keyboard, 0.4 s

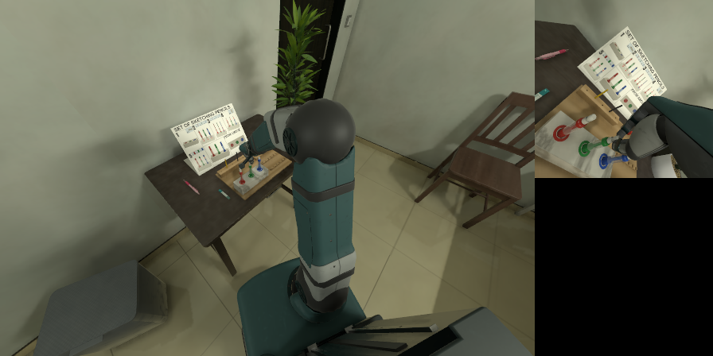R -80 569 606, 13 97 19, -58 -8 81, 0, tips 15 38 124, 16 56 126, 6 44 66. Base. Camera 728, 0 75 66, 100 0 0

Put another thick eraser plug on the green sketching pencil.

> r4 thumb 1 5 -1 index 1 -5 -2 middle 0 1 -2
